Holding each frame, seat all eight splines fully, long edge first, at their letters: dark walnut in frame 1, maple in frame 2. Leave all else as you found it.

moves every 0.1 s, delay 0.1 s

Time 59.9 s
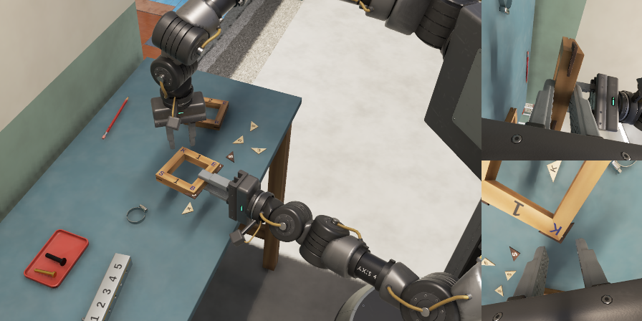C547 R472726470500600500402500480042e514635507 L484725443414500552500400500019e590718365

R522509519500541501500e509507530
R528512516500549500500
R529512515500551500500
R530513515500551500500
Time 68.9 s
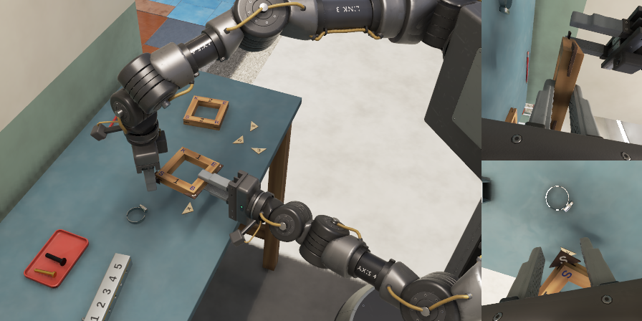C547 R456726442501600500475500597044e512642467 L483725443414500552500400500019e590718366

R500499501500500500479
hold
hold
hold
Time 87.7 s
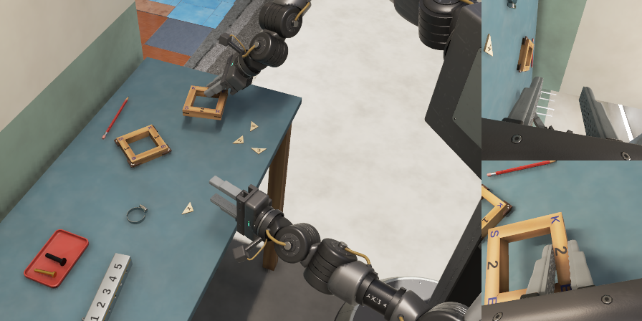C547 R482738530429570509513500599016e564654569 L491725435424501564499400501046e592718351

R492489440500480500500 L510500488501508500500
R493490439500480500500 L506500494
R493490439499480500500
R494490439499480500500e474501484 L501500500
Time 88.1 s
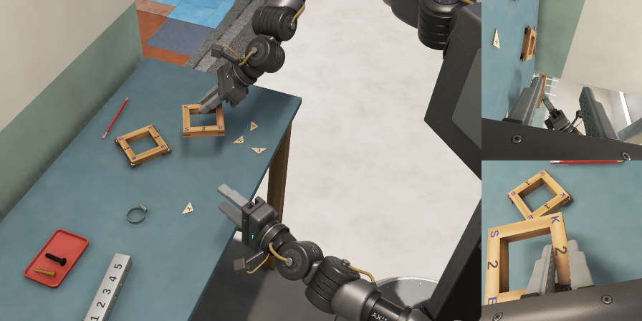C547 R479733507429570491487500599016e557655566 L495725431430500571499400500046e593717342

R494490440499480500500
R494490439500480501500
R494491440500480500500
R495490439500480500500
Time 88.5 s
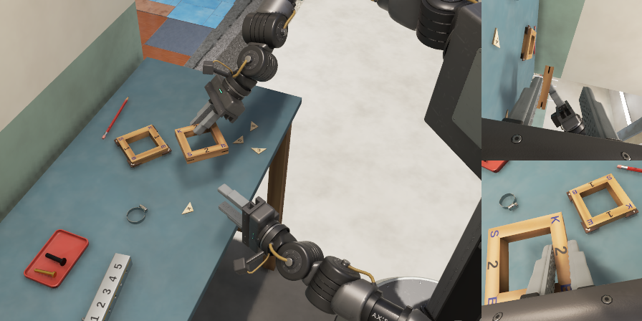C547 R477730483434570472461500592016e547655559 L495725431430500571500400500046e593717342

R495489440499480500500
R495491443500481500500e472498473
R496492450500483500500e475496474
R497493461500486500500
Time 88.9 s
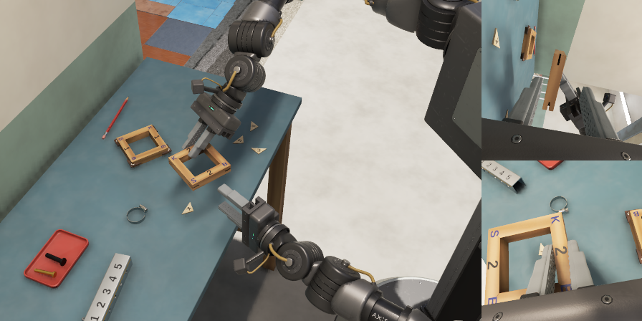C547 R475726460444570456438500579016e536656549 L495725431430500571500400500046e593717342

R499495474499491500500
R499496486499495500500
hold
hold
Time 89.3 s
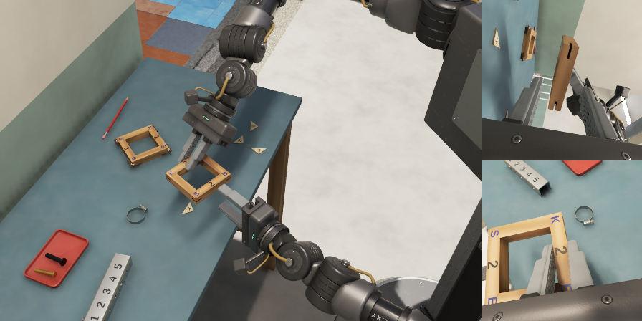C547 R474724450449570449430500571016e530655542 L495725431430500571500400500046e593717342

hold
R505500496
R509499491
R513499487501500500500
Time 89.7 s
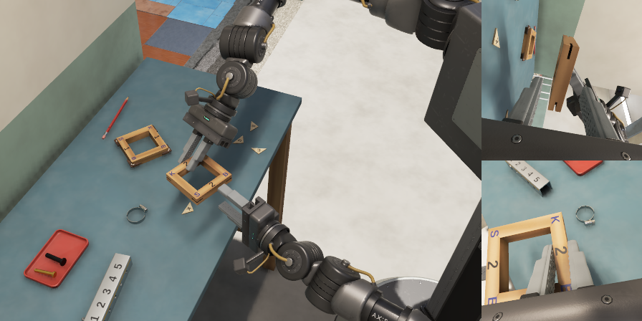C547 R475724450449569449430500571016e530655542 L495725431430500571500400500046e593717342

R514499485
R513499486
R511500489500500499500
R507500494
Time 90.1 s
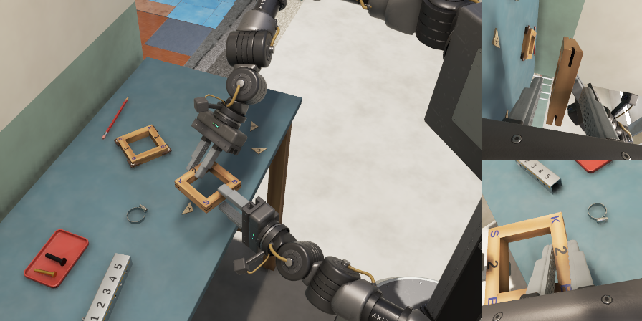C547 R480724445449570450430500571016e528655539 L495725431430500571500400500046e593717342

hold
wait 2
L501500500500500500460
L501500500500500500460
L500500500500500500460
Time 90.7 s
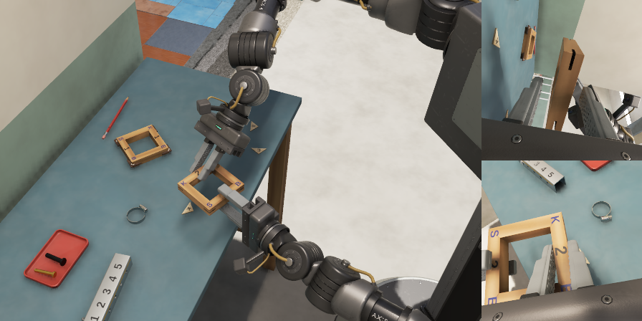C547 R481724443450570450430500571016e527655538 L495725431430500571500400500046e593717342

L500499500500500500461
hold
hold
hold
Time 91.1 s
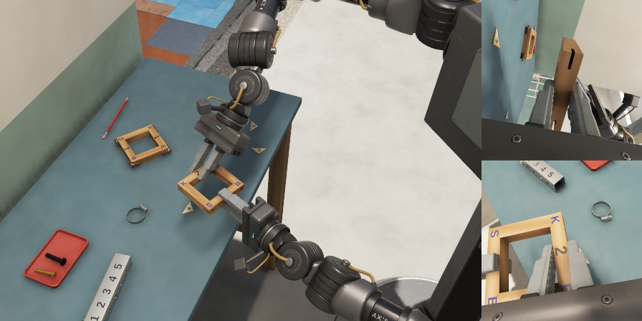C547 R481724443450570450430500571016e527655538 L495724431430500571499400500019e593717342

hold
hold
hold
R500500500500500500529
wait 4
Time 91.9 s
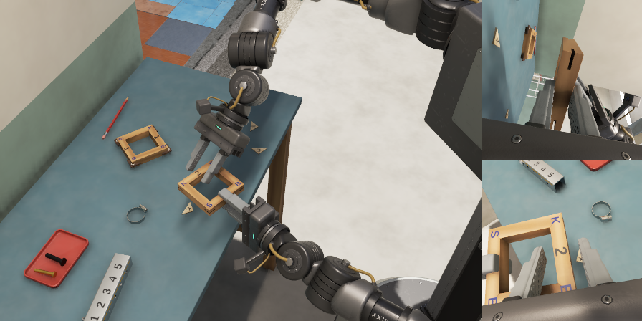C547 R481724444450570450430500571045e527655538 L495725431430500571499400500019e593717342

hold
R501495500500500500505
R503487502
R504475503
R506463505
